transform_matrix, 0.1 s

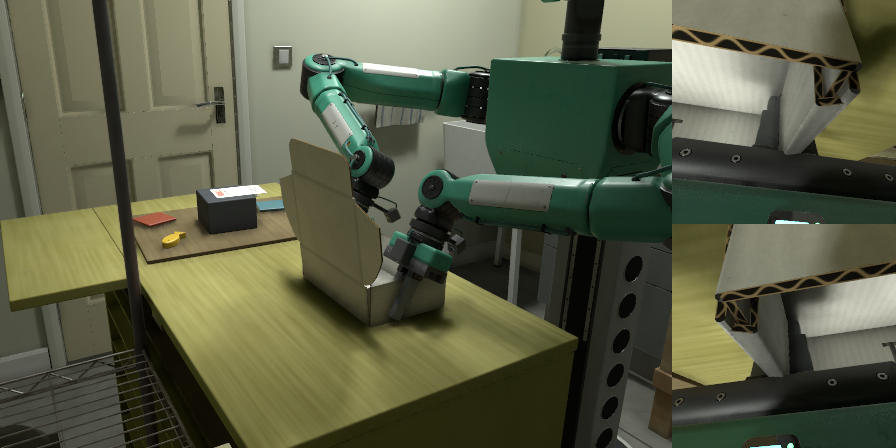R 600 -99 22, 50 -1 -87, 0 100 -1, 10. L 601 133 20, 49 1 -87, -1 100 1, 10. Base. Camera 1119 846 463, -47 -82 -32, -87 50 0
right matrix: -0.867 -0.002 0.499 0.600 -0.006 1.000 -0.006 -0.099 -0.499 -0.008 -0.867 0.022; gripper: 0.010
left matrix: -0.874 -0.009 0.485 0.601 -0.005 1.000 0.009 0.133 -0.485 0.006 -0.874 0.020; gripper: 0.010
base: 0.000 0.000 0.000

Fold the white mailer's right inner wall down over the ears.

right matrix: -0.860 -0.009 0.511 0.602 -0.011 1.000 0.000 -0.098 -0.511 -0.005 -0.860 0.002; gripper: 0.008
left matrix: -0.859 -0.009 0.512 0.602 -0.005 1.000 0.009 0.132 -0.513 0.005 -0.859 0.012; gripper: 0.008
